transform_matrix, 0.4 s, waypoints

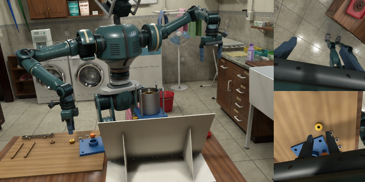R 336 -395 904, 0 0 -100, -93 37 0, 32. L 395 406 1168, 0 0 -100, 0 -100 0, 110. Base. Camera 1474 -508 1463, -87 37 -33, 41 91 -6
right matrix: -0.368 -0.930 0.001 0.336 -0.930 0.368 0.003 -0.395 -0.003 0.001 -1.000 0.904; gripper: 0.032
left matrix: 1.000 0.000 0.001 0.395 0.000 -1.000 -0.001 0.406 0.001 0.001 -1.000 1.168; gripper: 0.110
base: 0.000 0.000 0.000

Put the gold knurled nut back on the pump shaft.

right matrix: -0.379 -0.925 0.003 0.334 -0.925 0.379 0.000 -0.402 -0.002 -0.003 -1.000 0.846
left matrix: 1.000 0.000 0.001 0.395 0.000 -1.000 -0.001 0.405 0.001 0.001 -1.000 1.168
